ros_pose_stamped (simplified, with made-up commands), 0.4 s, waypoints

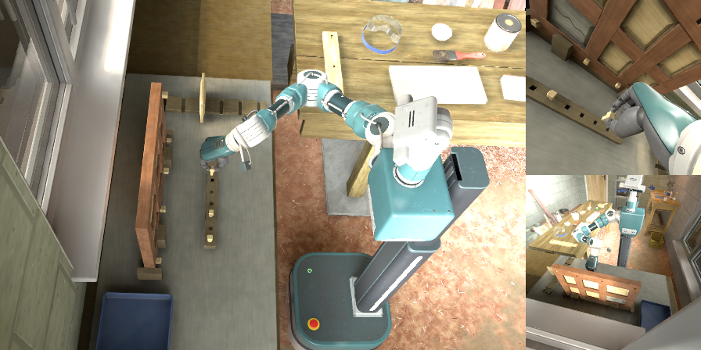R 543 -185 123, 3 -1 -100, 100 -2 3, 2, tips 15 34 124, 16 58 125, 7 44 68, -9 40 61, -19 36 60. Base. Camera 559 686 1615, -10 -49 -86, -99 3 10
pose: {position: {x: 0.5429, y: -0.1846, z: 0.1229}, orientation: {x: 0.715, y: 0.699, z: 0.009, w: 0.013}}
gripper: {position: 0.0023}
thumb: {thumb_x: 0.0155, thumb_y: 0.0340, thumb_z: 0.1237}
index: {index_x: 0.0158, index_y: 0.0584, index_z: 0.1251}
middle: {middle_x: 0.0066, middle_y: 0.0442, middle_z: 0.0680}
ring: {ring_x: -0.0093, ring_y: 0.0401, ring_z: 0.0607}
little: {little_x: -0.0190, little_y: 0.0356, little_z: 0.0603}
base: {forward: 0.0000, left: 0.0000, turn_left: 0.000}

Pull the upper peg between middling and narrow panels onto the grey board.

pose: {position: {x: 0.5423, y: -0.1840, z: 0.0985}, orientation: {x: 0.715, y: 0.699, z: 0.000, w: 0.003}}
gripper: {position: 0.0000}
thumb: {thumb_x: 0.0184, thumb_y: 0.0589, thumb_z: 0.1130}
index: {index_x: 0.0213, index_y: 0.0319, index_z: 0.1128}
middle: {middle_x: 0.0065, middle_y: 0.0441, middle_z: 0.0684}
ring: {ring_x: -0.0094, ring_y: 0.0401, ring_z: 0.0602}
little: {little_x: -0.0183, little_y: 0.0358, little_z: 0.0607}
base: {forward: -0.0006, left: -0.0004, turn_left: 0.000}
